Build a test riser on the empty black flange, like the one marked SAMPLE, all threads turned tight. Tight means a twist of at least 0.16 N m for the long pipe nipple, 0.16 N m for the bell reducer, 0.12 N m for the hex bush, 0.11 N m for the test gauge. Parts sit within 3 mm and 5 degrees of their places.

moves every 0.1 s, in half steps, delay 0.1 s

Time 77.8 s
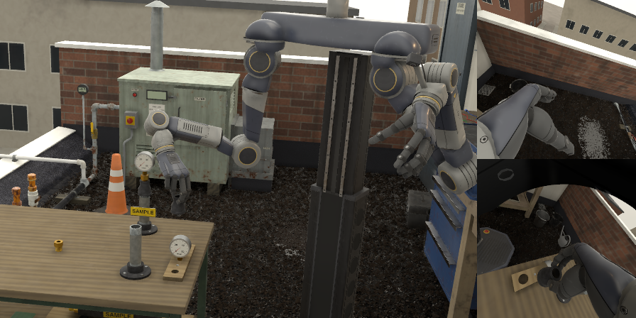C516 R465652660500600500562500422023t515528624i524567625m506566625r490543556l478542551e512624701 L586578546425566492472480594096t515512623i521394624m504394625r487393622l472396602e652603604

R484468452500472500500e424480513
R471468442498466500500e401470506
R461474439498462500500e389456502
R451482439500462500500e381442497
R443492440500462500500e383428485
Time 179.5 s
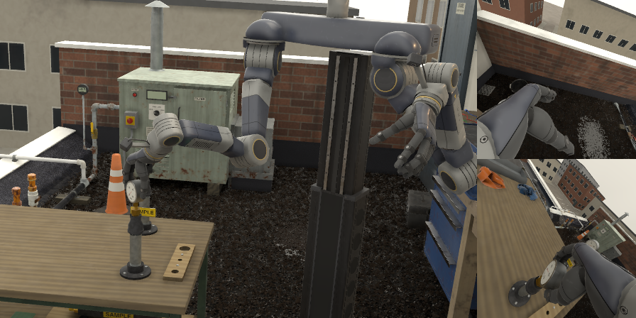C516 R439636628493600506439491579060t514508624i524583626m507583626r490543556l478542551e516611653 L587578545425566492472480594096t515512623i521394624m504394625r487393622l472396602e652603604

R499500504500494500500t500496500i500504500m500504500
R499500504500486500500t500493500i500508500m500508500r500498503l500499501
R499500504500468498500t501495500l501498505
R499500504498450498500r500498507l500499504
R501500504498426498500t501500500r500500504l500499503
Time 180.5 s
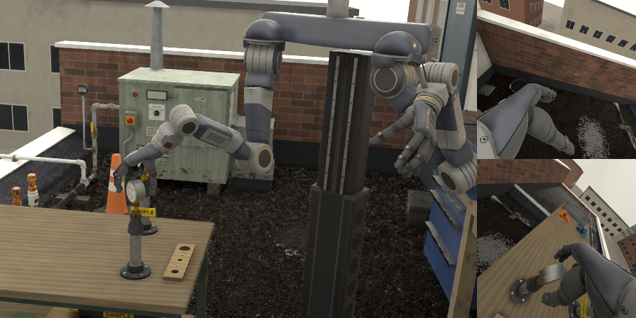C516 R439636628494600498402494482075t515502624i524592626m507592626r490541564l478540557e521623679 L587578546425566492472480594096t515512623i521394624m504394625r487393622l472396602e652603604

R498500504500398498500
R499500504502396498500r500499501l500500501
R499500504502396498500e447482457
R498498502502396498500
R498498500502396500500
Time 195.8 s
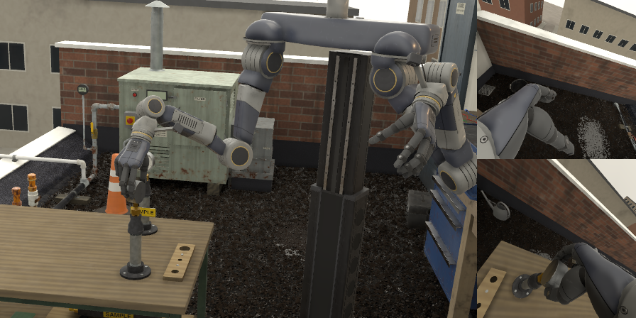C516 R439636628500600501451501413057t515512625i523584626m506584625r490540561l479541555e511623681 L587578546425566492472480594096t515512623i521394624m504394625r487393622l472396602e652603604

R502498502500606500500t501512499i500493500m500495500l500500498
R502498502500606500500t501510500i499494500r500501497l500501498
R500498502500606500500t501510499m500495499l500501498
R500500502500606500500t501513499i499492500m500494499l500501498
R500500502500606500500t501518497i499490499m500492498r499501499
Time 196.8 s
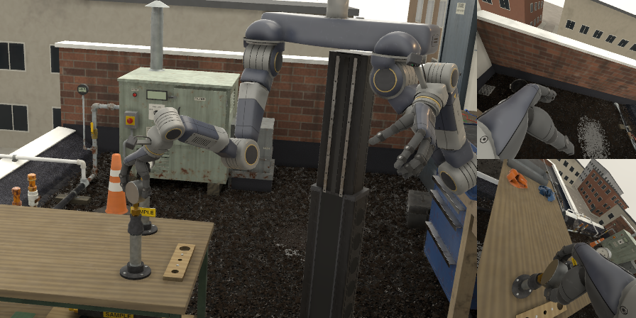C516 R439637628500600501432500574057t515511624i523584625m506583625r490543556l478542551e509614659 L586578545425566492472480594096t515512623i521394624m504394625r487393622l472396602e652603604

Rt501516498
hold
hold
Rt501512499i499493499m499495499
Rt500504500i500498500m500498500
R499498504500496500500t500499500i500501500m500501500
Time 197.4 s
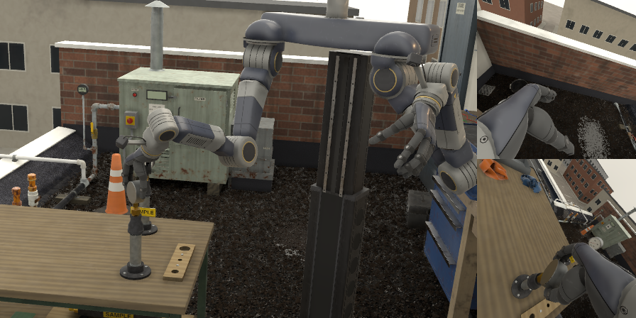C516 R439636628500600500439500579058t515511624i524584625m507584625r490543556l478542551e508613658 L586578545425566492472480594096t515512623i521394624m504394625r487393622l472396602e652604604

R499498504500490500500t500498500i500502500m500502500
R502498502500474500500t500497500i500503500m500504500
R502500502500454500500t500496500i500504500m500505500
R500500502498428500500t500493500i500507500m500506500r500498504l501498502
R499500504498406500500i500505500r500499504l500499503
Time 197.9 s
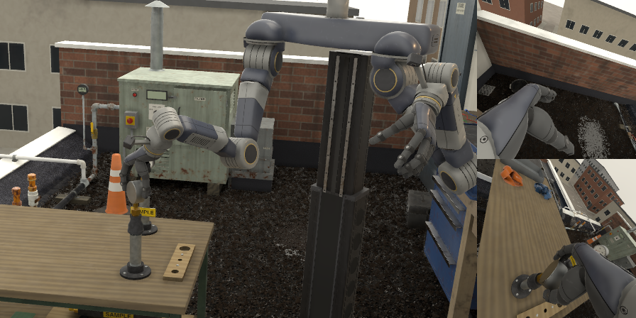C516 R439636628500600500420500559068t516506624i524589626m507589625r490543556l478542551e511618666 L587578545425566492472480594096t515512623i521394624m504394625r487393622l472396602e652604604

R499500504500398500500i499502500r500498507l501498506
R499500504500396500500l500499505
R499500504500396500500r499500504l500500503
R500498502500396500500r500500502l500500502
R500498502498396500500r500500502
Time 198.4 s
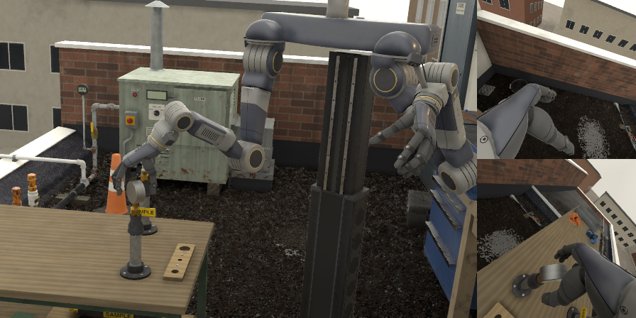C516 R439636628501600501405501467076t515501624i523592626m507592625r490541564l478540558e515623681 L587578546425566492472480594096t515512623i521394624m504394625r487393622l472396602e652603604

R500500502498396500500
R499500504498396500500l500500501
R499500504500396500500r500500501
R500498502500396500500
R500498502498396500500
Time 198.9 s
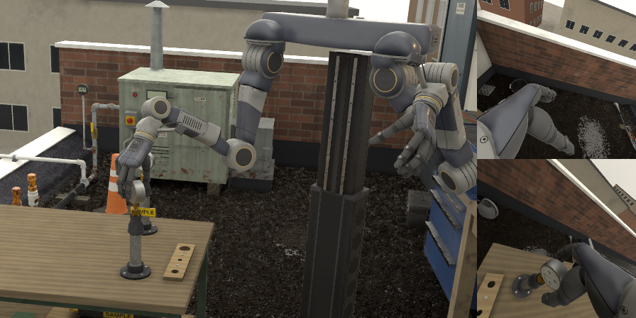C516 R439636628500600501475501403076t515501624i523592626m507592625r490540566l478539559e503620678 L586578546425566492472480594096t515512623i521394624m504394625r487393622l472396602e652603604

R500498502498396500500
R500498502500400500500
R499498504500418500500
R501500504500442500500
R502500502500470500500
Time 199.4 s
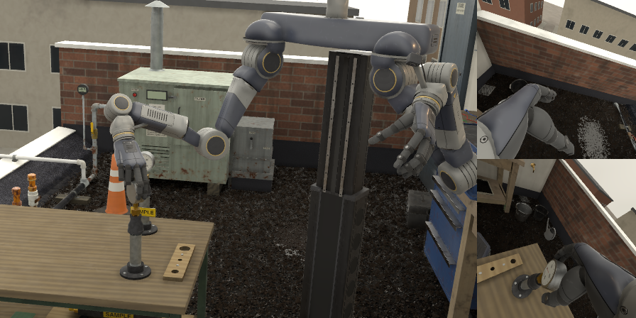C516 R439636628500600500558500418076t515501624i523592626m507592625r490540566l478540559e485610673 L586578545425566492472480594096t515512623i521394624m504394625r487393622l472396602e652604604

R502498502
hold
R502498502500500500500
Rt500504500i500497500m500496500
Rt500511500i500489500m500490500
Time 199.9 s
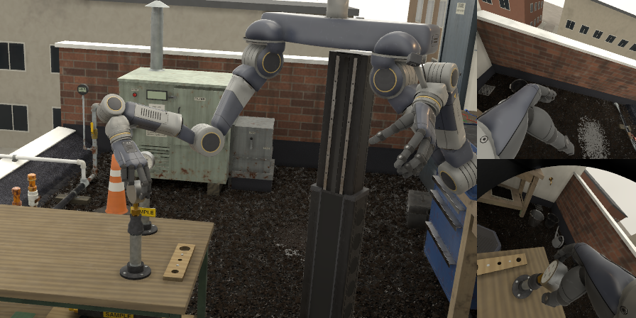C516 R439636628500600500565500424074t516502624i523592626m507591625r490540566l478540559e484610673 L586578546425566492472480594096t515512623i521394624m504394625r487393622l472396602e652604604

Rt500510500i500496500m500495499r500500499
R502500502500502500500t499501500m500498500r500499500
R502500502500506500500t500501500i500499500m500498500
R502500502500518500500t501518498i500490499m499490499r500500499l501500499
R502498502500534502500t502534494i499482499m499483497r500500497l501500497
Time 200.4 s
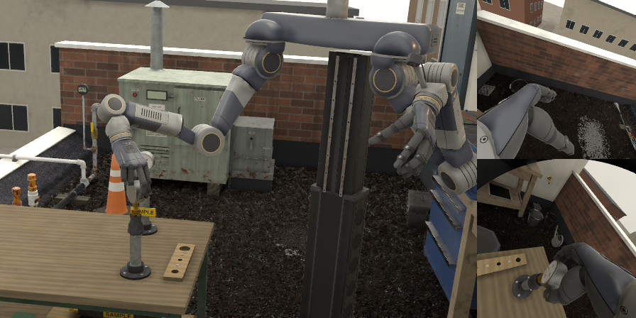C516 R439636628500600501559500420059t515510624i523585625m507584625r490540566l479540559e485611673 L586578546425566492472480594096t515512623i521394624m504394625r487393622l472396602e652603604

R502498502500564502500t503540490i499481498m499480495e550528504
R500500502498592500500t502533493i499484498m500483496r500500497
R502500502498604500500t502530494i499485498m500484497r500500497l500500498
R502500502500608500500t501524496i499488499m500487498r500500497l500500498
R500500502500608500500t501518498i499491500m499490499r500500497l500501498
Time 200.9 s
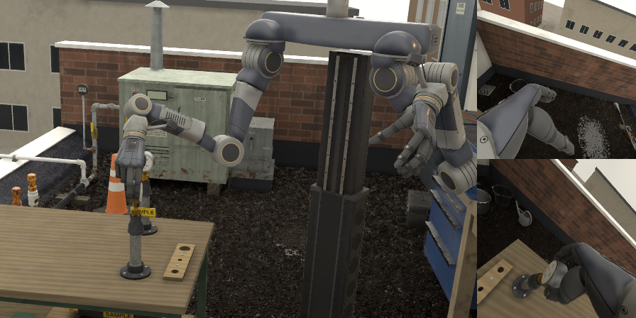C516 R439636628500600501481501402057t515512625i524584625m507584625r490540561l479540555e504620677 L587578546425566492472480594096t515512623i521394624m504394625r487393622l472396602e652603604

R500500502498606500500t501513499i499493500m499492499r500500497l501501498
R500500502498606500500t501509499i499495500m499493499l500501498
R500500502500608500500t501508499m500494499r500501498l500501498
R499500504500608500500t500510499m500493499
R501500504500608500500t500515498i500492499m500490498l500501498
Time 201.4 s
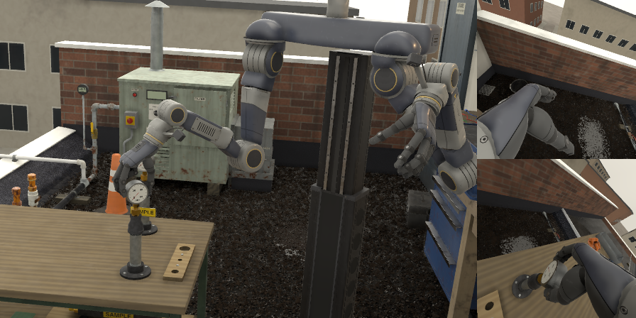C516 R439636628500600500407500464058t515511624i523584626m507584625r491540558l479541552e516623681 L587578545425566492472480594096t515512623i521394624m504394625r487393622l472396602e652603604

R499500504500608500500t500518498i500491499m500489498r499501499
R499500504500608500500i499490499
R501500504500608500500i499491499r499501499
R501500504500604500500t501516499i499492500m499490499r500502499
R499498504500584500500t500515499
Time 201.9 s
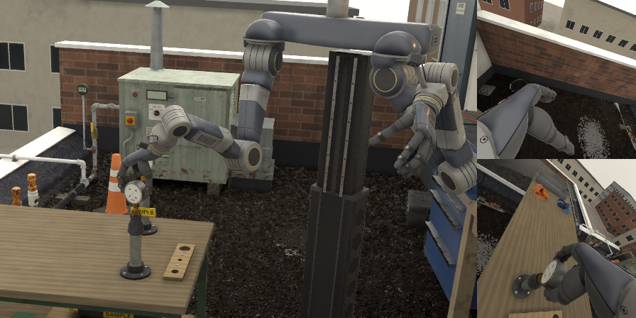C516 R439637628500600500420500560058t515511624i524584625m507584625r490542556l478542551e511617664 L586578545425566492472480594096t515512623i521394624m504394625r487393622l472396602e652603604

R501498504500558500500i499493500m499491499
R501498504500530500500t500515499
hold
hold
hold
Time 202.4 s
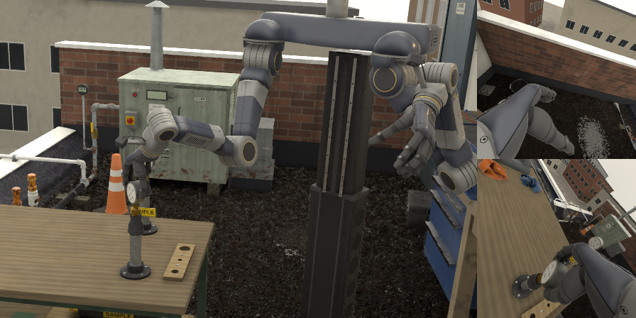C516 R439636628500600500439500579058t516511625i523584626m506583626r490543556l478542551e509613658 L586578546425566492472480594096t515512623i521394624m504394625r487393622l472396602e652603604

Rt500512499i500494500m500493499
Rt500504500i500498500m500498500
R501500504500494500500t500499500i500501500m500501500
R502500502500488500500t500498500i500502500m500502500
R500500502500472500500t499497500i500503500m500503500
R500500502500452500500t499496500i500504500m500504500
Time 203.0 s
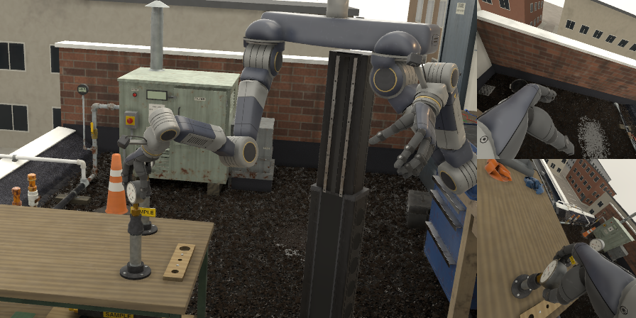C516 R439636628500600500431500572063t517508625i524587626m507586626r490543556l478542551e510614660 L587578545425566492472480594096t515512623i521394624m504394625r487393622l472396602e652603604

R499500504500428500500t499493500i500507500m500507500r500498504l500498504
R499500504500408500500m500505500r500499504l500499503
R499498504498398500500i500502500r500498507l501498506
R500498502498396500500l500499503
R500500502500396502500r500500503l500500503
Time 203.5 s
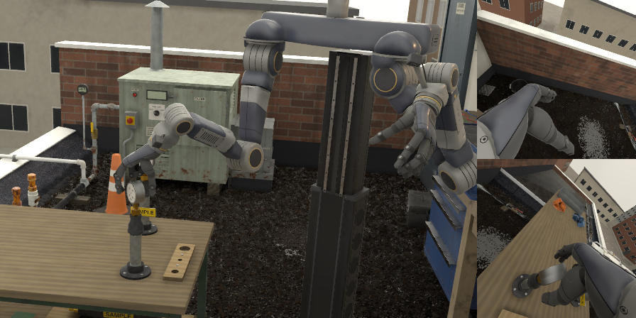C516 R439636628501600500400501496075t516502625i524592626m507592626r490540563l479540556e515622677 L587578546425566492472480594096t515512623i521394624m504394625r487393622l472396602e652603604

R500500502500396502500r500500502l500500502
R499498504498398500500r500500502
R499498504498398500500
R499500504500396500500r500500502l501500501
R498500502500396500500r500500501
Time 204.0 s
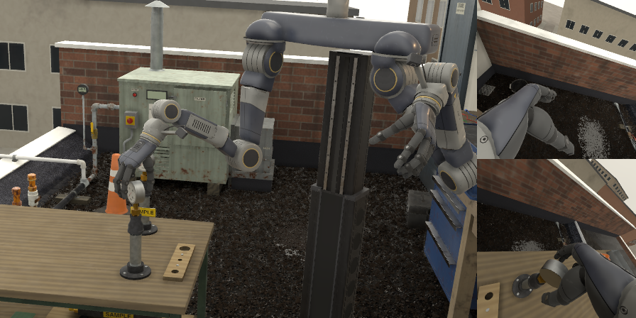C516 R439637628500600501447501415076t516501625i524592626m507592626r490540565l479540558e511622681 L587578546425566492472480594096t515512623i521394624m504394625r487393622l472396602e652603604

R498498502498396500500
R500498502498396500500
R502498502500396500500
R502498502500400500500
R499498504500418500500
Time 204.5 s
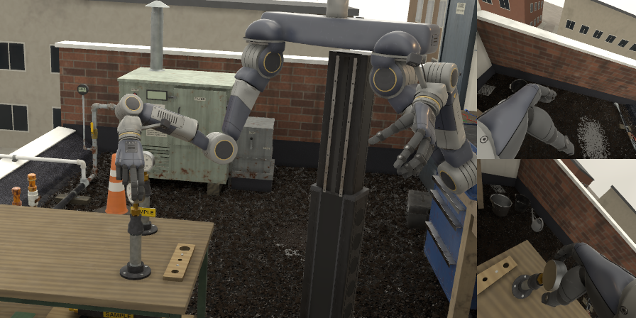C516 R439637628500600500541500409076t516501625i524592626m507592626r490540566l479540559e490614674 L586578546425566492472480594096t515512623i521394624m504394625r487393622l472396602e652603604

R499498504500442500500
R502498502500470500500
hold
R502500502
hold
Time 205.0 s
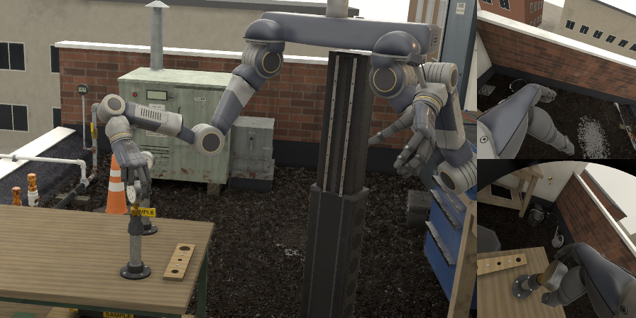C516 R439636628500600500564500423076t516501625i524592626m507592626r490540566l479540559e484610673 L586578546425566492472480594096t515512623i521394624m504394625r487393622l472396602e652603604

Rt499503500i500497500m500496500
Rt499511500i500489500m500490500
Rt500501500i500501500m500500499
Rt501510500i500496500m500495499r500500499
R502498502500504500500t502524497i499489499m499489498r500500497l500500498
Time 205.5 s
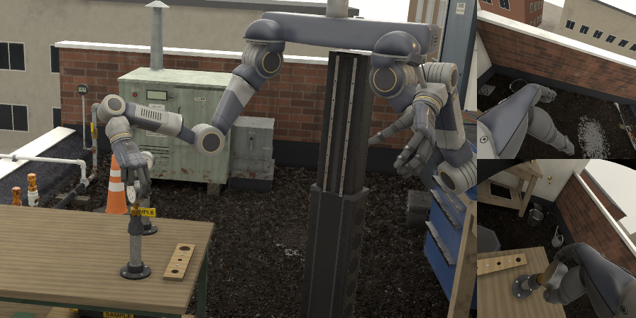C516 R439637628500600500564500423066t515507625i524589626m507587625r490541566l479540559e485610673 L586578546425566492472480594096t515512623i521394624m504394625r487393622l472396602e652603604

R502498502500516500500t503540492i499479498m499480496
R502498502498534500500t503538491i499481498m499481496r500500497l500500497e527516497
R502498502498566500500t503536491i499480498m500480496r500500497
R502500500500594500500t502531493i499482498m500483497r500500497l501501498
R502500502500604500500t501525495i499486498m500486497r500500497l501501498
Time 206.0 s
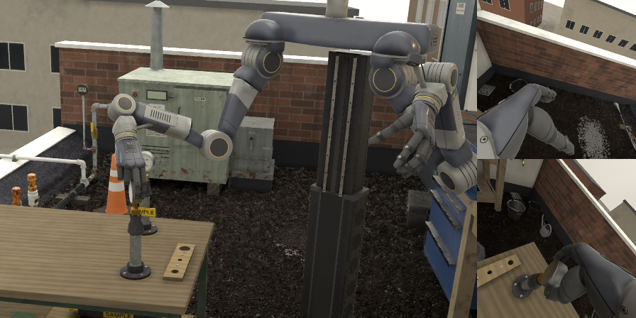C516 R439637628500600500521500402057t515512625i524584626m507583625r490540561l479540555e495616675 L586578546425566492472480594096t515512623i521394624m504394625r487393622l472396602e652603604

R502500502500606500500t501519497i499489499m499489498r500500497l500501498
R502500502500606500500t501514499i499492500m499492499l500500498
R500500502500606500500t501510499i499495500m499494499r500501497l500500498
R499500504500606500500t501507500i499496500m500495500l500501498
R501500504498606500500t501509500
